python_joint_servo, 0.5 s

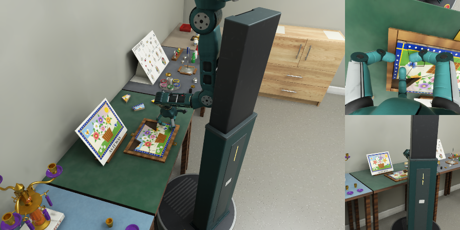R joints -23 -15 93 -38 -88 -72, 271 7 20, 1 1 -100, -18 98 1, 33, tips 0 -26 136, 21 12 136, -21 12 136. Torso joints 797. Base. Camera -512 751 952, 56 -55 -62, -69 -72 2
arm.servo_j([-0.394, -0.266, 1.616, -0.671, -1.528, -1.258])
arm.gripper.move(0.033)
arm.move_thumb(0.000, -0.026, 0.136)
arm.move_index(0.021, 0.012, 0.136)
arm.move_middle(-0.021, 0.012, 0.136)
torso.move(0.797)
base.move(0.000, 0.000, 0.000)

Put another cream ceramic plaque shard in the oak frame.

arm.servo_j([-0.390, -0.270, 1.643, -0.671, -1.544, -1.276])
arm.gripper.move(0.044)
arm.move_thumb(0.000, -0.029, 0.137)
arm.move_index(0.025, 0.014, 0.136)
arm.move_middle(-0.025, 0.014, 0.137)
